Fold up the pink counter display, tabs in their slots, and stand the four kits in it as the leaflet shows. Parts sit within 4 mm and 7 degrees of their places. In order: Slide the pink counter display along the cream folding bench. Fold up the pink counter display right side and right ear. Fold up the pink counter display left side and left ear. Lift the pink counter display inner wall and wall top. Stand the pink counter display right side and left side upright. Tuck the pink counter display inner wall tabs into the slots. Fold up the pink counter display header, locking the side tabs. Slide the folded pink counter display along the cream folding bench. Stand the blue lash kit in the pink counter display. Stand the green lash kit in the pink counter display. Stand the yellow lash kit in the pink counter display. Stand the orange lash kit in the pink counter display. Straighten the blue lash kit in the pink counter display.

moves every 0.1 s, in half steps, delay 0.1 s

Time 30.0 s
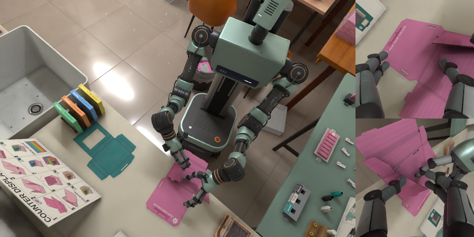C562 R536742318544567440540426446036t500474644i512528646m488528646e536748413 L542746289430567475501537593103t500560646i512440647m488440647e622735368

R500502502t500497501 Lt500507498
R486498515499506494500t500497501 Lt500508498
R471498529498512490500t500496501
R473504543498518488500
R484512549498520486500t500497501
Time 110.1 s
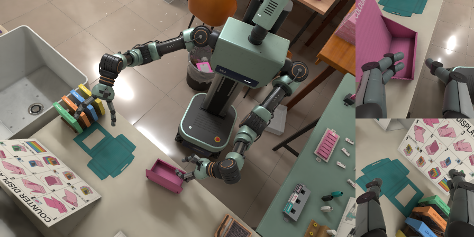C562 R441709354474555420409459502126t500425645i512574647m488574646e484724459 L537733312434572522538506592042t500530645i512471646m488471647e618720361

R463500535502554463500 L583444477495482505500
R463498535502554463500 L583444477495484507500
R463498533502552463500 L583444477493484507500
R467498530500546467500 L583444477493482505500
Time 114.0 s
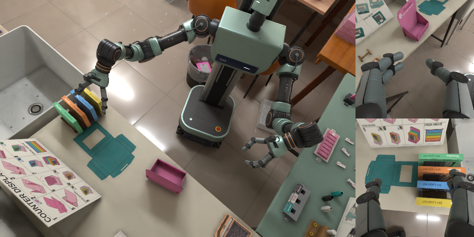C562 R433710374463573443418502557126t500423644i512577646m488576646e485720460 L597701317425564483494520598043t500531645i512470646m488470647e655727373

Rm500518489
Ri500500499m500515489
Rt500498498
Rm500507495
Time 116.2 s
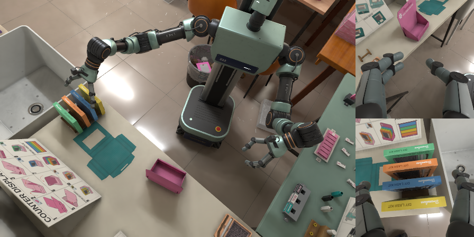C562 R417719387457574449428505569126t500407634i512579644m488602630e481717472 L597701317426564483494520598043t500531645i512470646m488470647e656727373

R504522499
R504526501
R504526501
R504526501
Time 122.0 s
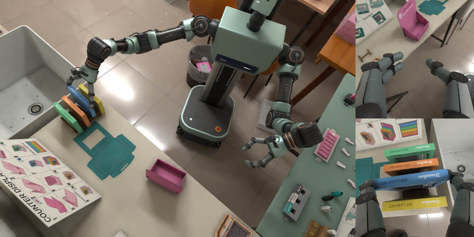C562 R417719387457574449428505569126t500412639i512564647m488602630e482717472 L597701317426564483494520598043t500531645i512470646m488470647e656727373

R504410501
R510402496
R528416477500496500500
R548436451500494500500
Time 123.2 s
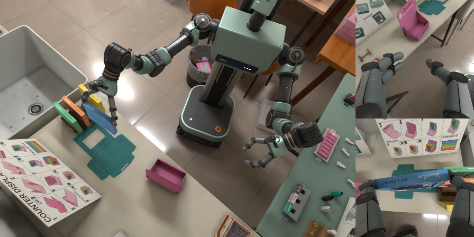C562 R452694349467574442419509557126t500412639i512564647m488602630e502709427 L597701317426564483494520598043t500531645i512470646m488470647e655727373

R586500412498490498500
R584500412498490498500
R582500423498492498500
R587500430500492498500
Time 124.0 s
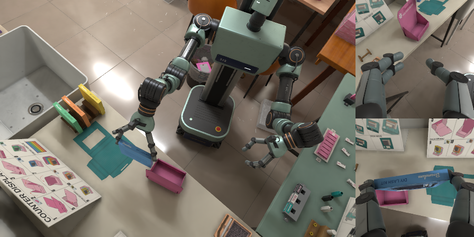C562 R487696317475575438414511549126t500412639i512564647m488602630e525704410 L597701317426564483494520598043t500531645i512470646m488470647e655727373

R590502456
R590504456
R581510462
R566516468
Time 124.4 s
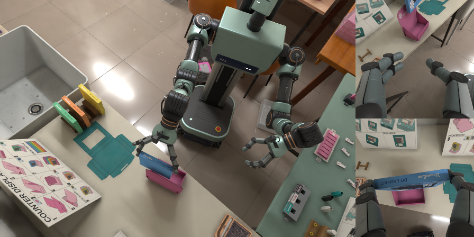C562 R507697307474574438414511549126t500412639i512564647m488602630e538701405 L597701317425564483494520598043t500531645i512470646m488470647e655727373

R537526481
R513534494
R500522502
hold
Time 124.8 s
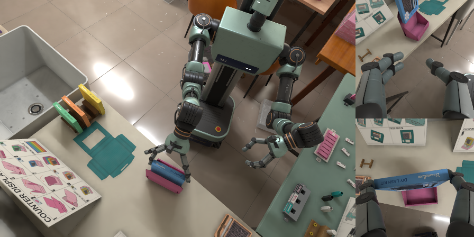C562 R516703302474574438414511549126t500412639i512564647m488602630e544702404 L597701317425564483494520598043t500531645i512470646m488470647e655727373

R501498504
hold
hold
hold
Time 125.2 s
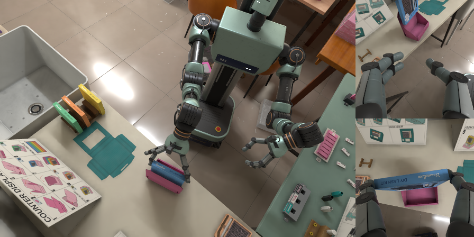C562 R516704302474574438414511549126t500412639i512564647m488602630e544703404 L597701317425564483494520598043t500531645i512470646m488470647e656727373

R497498505
hold
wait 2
R498504502
R498512502500500502500
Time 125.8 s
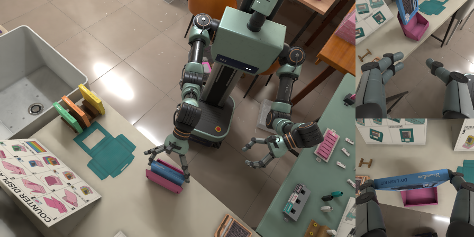C562 R516704302474574438414511549126t500412639i512564647m488602630e544704404 L597701317425564483494520598043t500531645i512470646m488470647e656727373

R498518502
R500516502
R500510502
hold
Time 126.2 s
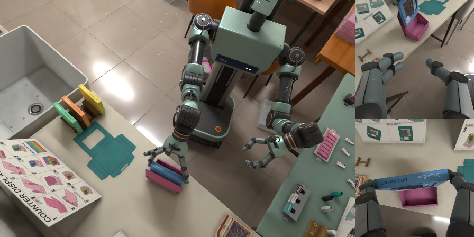C562 R516708302474574438413510549126t500412639i512564647m488602630e544706405 L597701317425564483494520598043t500531645i512470646m488470647e656727373

hold
hold
hold
R500518502500502500500
R500538502
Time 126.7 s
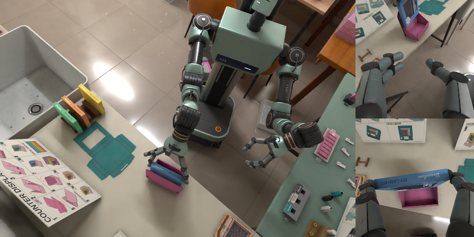C562 R516708302474574438414510549126t500412639i512564647m488602630e545707405 L597701317425564483494520598043t500531645i512470646m488470647e656727373

R500546502
R500542502
R500542502
R500538502
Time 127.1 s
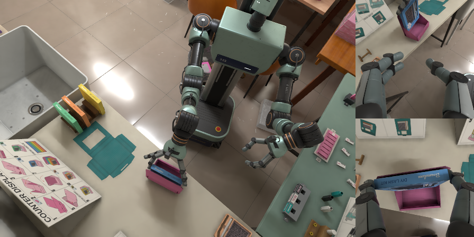C562 R516718302473574439414510550126t500412639i512564647m488602630e545712406 L597701317425564483494520598043t500531645i512470646m488470647e656727373

R500534500
R498532498
R498522498
R498516502
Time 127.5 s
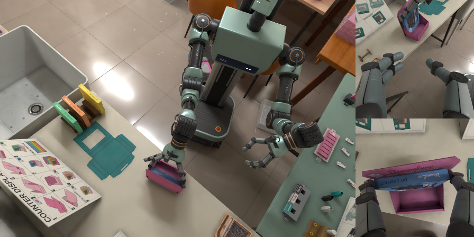C562 R515726301473574438414510550126t500412639i512564647m488602630e546717407 L597701317425564483494520598043t500531645i512470646m488470647e656727373

hold
R501498504
hold
hold
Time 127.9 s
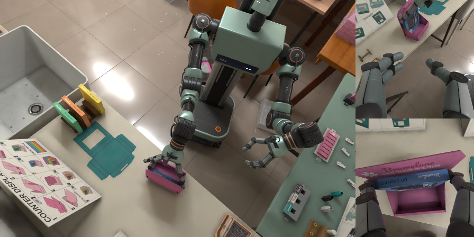C562 R515728301473574438414510550126t500412639i512564647m488602630e546718408 L597701317425564483494520598043t500531645i512470646m488470647e656727373

hold
hold
Rt500495496i500505500
Rt500492494i500504501
Rt500489491i500502501
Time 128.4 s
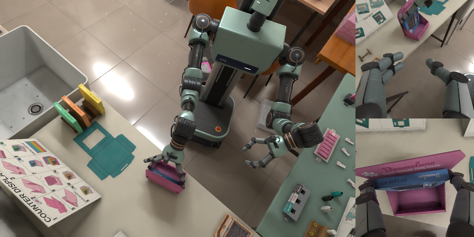C562 R515728301473574439414510550126t500411638i512566647m488602630e546718408 L597701317425564483494520598043t500531645i512470646m488470647e656727373

Rt500495496i500505500
Rt500500499i500507499
Rt500503502i500508498
Ri500508498
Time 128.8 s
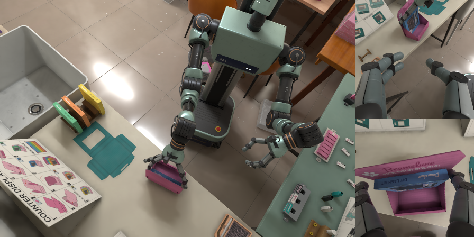C562 R515728301473574438414510550126t500404632i512572647m488602630e546718408 L597701317425564483494520598043t500531645i512470646m488470647e656727373

Ri500505498
hold
hold
R502476502
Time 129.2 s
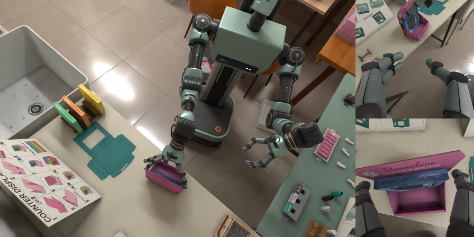C562 R515728301473574438414510550126t500406634i512579644m488602630e546718408 L597701317425564483494520598043t500531645i512470646m488470647e656727373

R501454504
R483444517500502500500
R457446532500504502500
R423460546500504502500
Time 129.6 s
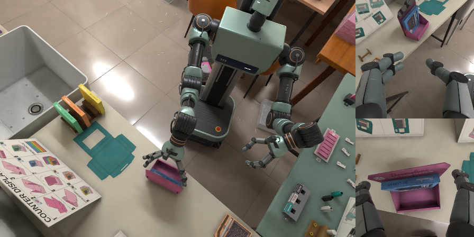C562 R513719303472574439414510551126t500406634i512579644m488602630e545714407 L597701317425564483494520598043t500531645i512470646m488470647e656727373

R398474558502506500500
R383480565502508500500
R385482565500508502500
R390482566500506502500
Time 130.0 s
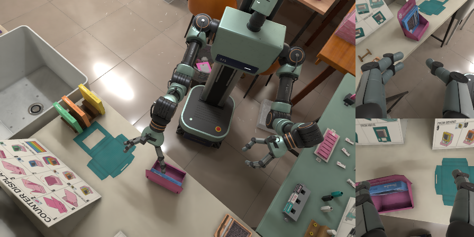C562 R490713315469574441417509555126t500406634i512579644m488602630e532716410 L597701317425564483494520598043t500531645i512470646m488470647e656727373

R388484568502506502500
R390490568502508502500
R392494567500508500500
R390496570500506500500
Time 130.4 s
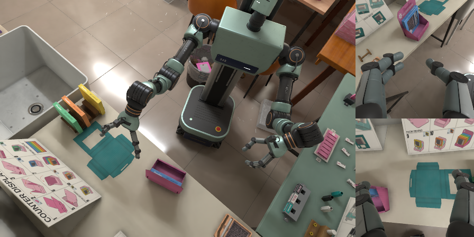C562 R465711330465574443420508559126t500406634i512579644m488602630e516716418 L597701317425564483494520598043t500531645i512470646m488470647e656727373

R393500571500506502500
R391500574500508502500
R395500571500506502500
R391500572500506502500
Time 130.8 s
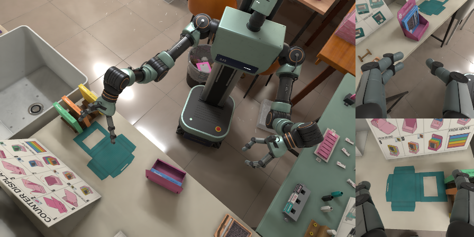C562 R437711347462574445423507563126t500406634i512579644m488602630e499713432 L597701317425564483494520598043t500531645i512470646m488470647e656727373

R392500569500506502500
R391498572500508502500
R397500571500508502500
R411506562500506502500
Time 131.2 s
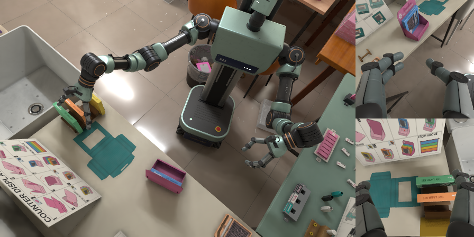C562 R416712360459574447426506567126t500406634i512579644m488602630e492708438 L597701317425564483494520598043t500531645i512470646m488470647e656727373

R426514551500504502500
R458524530
R488532510
R500522502
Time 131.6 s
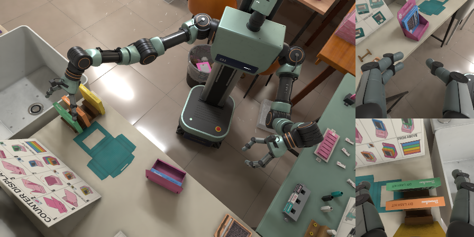C562 R402717369457574448427506568126t500406634i512579644m488602630e487702443 L597701317426564483494520598043t500531645i512470646m488470647e656727373

hold
hold
hold
hold
hold
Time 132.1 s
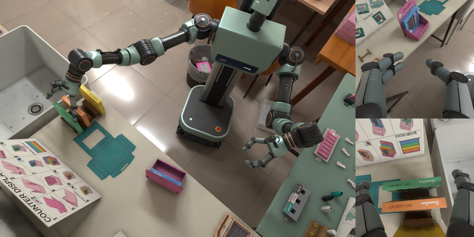C562 R402718369457574448427505568126t500406634i512579644m488602630e487703444 L597701317426564483494520598043t500531645i512470646m488470647e656727373

R506496501
R508496501
hold
hold
R504510501
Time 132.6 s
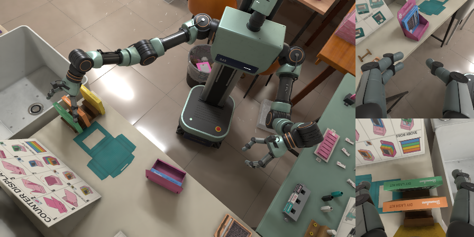C562 R403718369457574448427505568126t500406634i512579644m488602630e487704444 L597701317426564483494520598043t500531645i512470646m488470647e655727373

R504520501
R503524504
R503522504
R504520501500502500500
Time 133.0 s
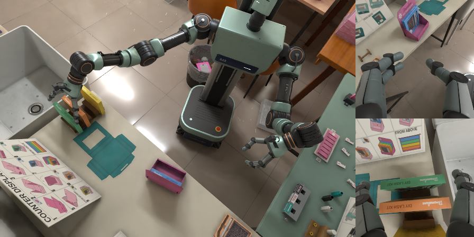C562 R403723369457574449427505568126t500406634i512579644m488602630e487706445 L597701317426564483494520598043t500531645i512470646m488470647e655727373

R504520501
R504512501
hold
hold
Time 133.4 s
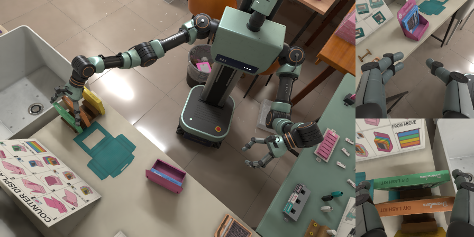C562 R403727369457574449428505569126t500406634i512579644m488602630e488709446 L597701317426564483494520598043t500531645i512470646m488470647e655727373

Rt500502502i500493503
Rt500504504i500492503
Ri500490503
Rt500503502i500492502
Ri500493501
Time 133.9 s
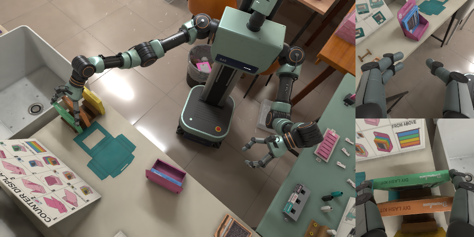C562 R403727369457574449428505569126t500409637i512572647m488602630e488709446 L597701317426564483494520598043t500531645i512470646m488470647e656727373

Ri500493501
Ri500493501
Ri500492501
Rt500502501i500491501
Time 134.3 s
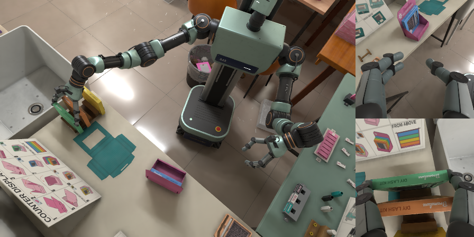C562 R403727369457574449428505569126t500410637i512565648m488602630e488709446 L597701317426564483494520598043t500531645i512470646m488470647e656727373

Rt500503502i500491501
Rt500504503i500490501
Rt500505504i500488501
R502494502t500506504
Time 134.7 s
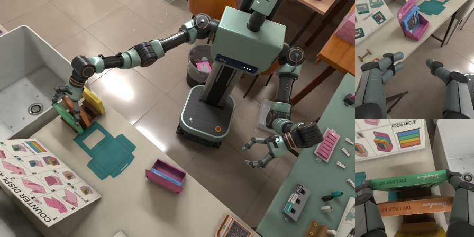C562 R403727369457574449428505569126t500410637i512562648m488602630e488709446 L597701317426564483494520598043t500531645i512470646m488470647e656727373

R502476502
R504454501
R505440503
R504432501
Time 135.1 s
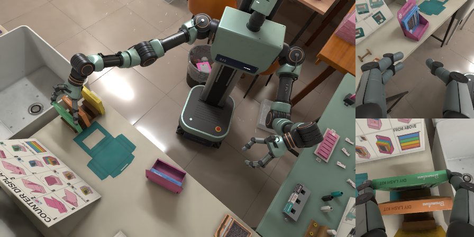C562 R403723369457574449428505569126t500411638i512562647m488602630e488707445 L596701317426564483494520598043t500531645i512470646m488470647e655727373

R502418502
R506400501
R521396494500498500500
R540408483500496500500
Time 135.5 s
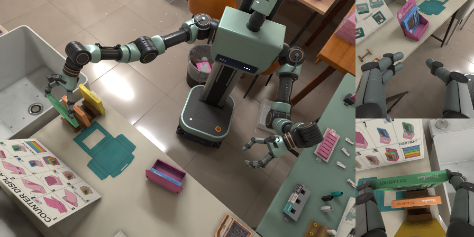C562 R403702369457574449428505569126t500411638i512562647m488602630e489690439 L596701317426564483494520598043t500531645i512470646m488470647e656727373

R566444468502494502500
R591480452500492502500
R602502444500490500500
R606504443500490500500
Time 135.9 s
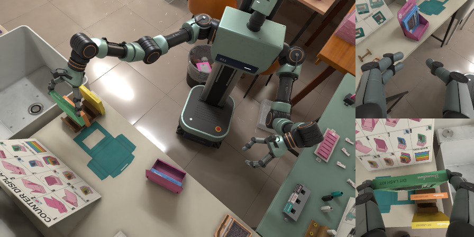C562 R416693361459574447425505566126t500411638i512562647m488602630e492693435 L597701317426564483494520598043t500531645i512470646m488470647e656727373

R616502441500488500500
R614500442500488500500
R613500440500488498500
R610502442502490498500
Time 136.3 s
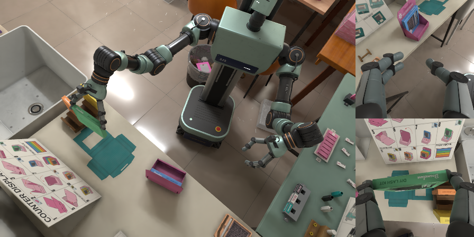C562 R440694348463574444420504559126t500411638i512562647m488602630e499703428 L597701317426564483494520598043t500531645i512470646m488470647e655727373

R611502440502488500500
R611500440500488500500
R610500444500490500500
R606500447500492500500
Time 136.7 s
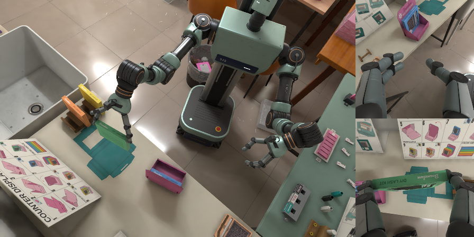C562 R464694335468575442415504552126t500411638i512562647m488602630e511706418 L597701317426564483494520598043t500531645i512470646m488470647e655727373

R601502448
R597502451498496500500
R592502456
R592502458
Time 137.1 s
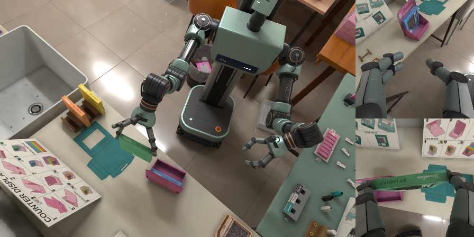C562 R489695322470574440413504548126t500411638i512562647m488602630e529708409 L597701317425564483494520598043t500531645i512470646m488470647e655727373

R594502457
R594502455
R584508459
R575514465
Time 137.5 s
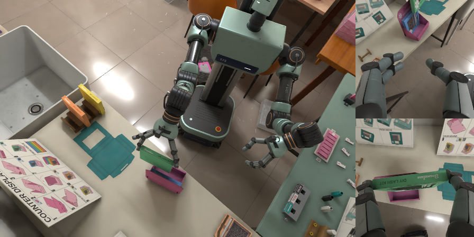C562 R509697311470574440413504548126t500411638i512562647m488602630e543705405 L597701317425564483494520598043t500531645i512470646m488470647e655727373

R547526478
R517534491
R500526500
hold
